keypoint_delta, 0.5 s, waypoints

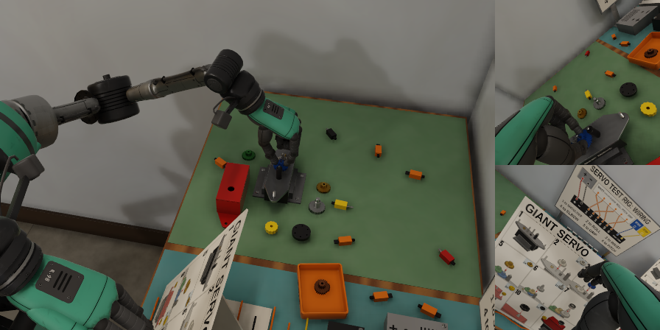R -179 592 300, 0 100 0, 98 0 -22, 96, tips 15 -12 123, 21 106 124, 4 106 125, -13 107 122, -28 104 102. L 58 771 750, 4 100 -1, -98 4 21, 0, tips 15 -37 124, 15 -60 126, 7 -44 67, -10 -41 60, -22 -40 54. Base. Camera 1645, -1 72 69, 100 1 0

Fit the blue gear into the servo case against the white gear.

R500500500 L499504500505499500497500502t501496499i501505499m499500501r500500500l500500500 B500500500
